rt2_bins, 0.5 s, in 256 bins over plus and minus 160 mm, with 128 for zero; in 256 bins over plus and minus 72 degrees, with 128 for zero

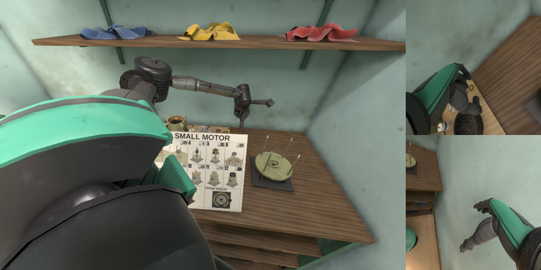R 259 -376 481, 0 0 -100, 99 14 0, 96, tips 15 -12 123, 21 106 124, 4 106 125, -13 107 122, -28 104 102. L 553 476 161, 0 0 -100, -79 -61 0, 29, tips 16 -16 107, 16 -78 107, 6 -43 75, -10 -40 66, -22 -39 60. Base. Head 57 39. Camera 50 72 586, 42 65 -63, 84 -55 -1

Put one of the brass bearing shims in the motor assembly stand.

0 128 128 128 128 128 128 0 128 128 128 128 128 128 128 128 128 128 128 128 128 128 128 133 184 68 128 128 140 177 128 128 128 128 128 128 128 128 128 128 128 128 128 128 128 128 128 128 128 128
